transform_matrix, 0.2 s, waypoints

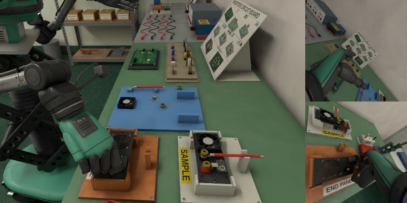R 274 -611 32, 0 1 -100, 52 -86 0, 5, tips 17 32 106, 19 61 107, 7 45 62, -10 43 56, -22 41 51. L 447 10 267, 41 -88 -21, -88 -45 13, 96, tips 15 12 123, 21 -106 124, 4 -106 125, -13 -107 122, -28 -104 102. Camera 301 -926 399, 21 80 -56, 96 -27 -3
right matrix: 0.857 0.515 0.002 0.274 0.515 -0.857 0.005 -0.611 0.004 -0.003 -1.000 0.032; gripper: 0.005; thumb: 0.017 0.032 0.106; index: 0.019 0.061 0.107; middle: 0.007 0.045 0.062; ring: -0.010 0.043 0.056; little: -0.022 0.041 0.051
left matrix: 0.215 -0.885 0.414 0.447 -0.134 -0.446 -0.885 0.010 0.967 0.135 -0.214 0.267; gripper: 0.096; thumb: 0.015 0.012 0.123; index: 0.021 -0.106 0.124; middle: 0.004 -0.106 0.125; ring: -0.013 -0.107 0.122; little: -0.028 -0.104 0.102

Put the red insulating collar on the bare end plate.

right matrix: 0.856 0.517 0.002 0.275 0.517 -0.856 0.004 -0.611 0.004 -0.002 -1.000 0.029; gripper: 0.000; thumb: 0.018 0.038 0.104; index: 0.020 0.053 0.104; middle: 0.007 0.045 0.063; ring: -0.010 0.044 0.056
left matrix: 0.214 -0.885 0.414 0.448 -0.134 -0.446 -0.885 0.010 0.968 0.134 -0.214 0.268
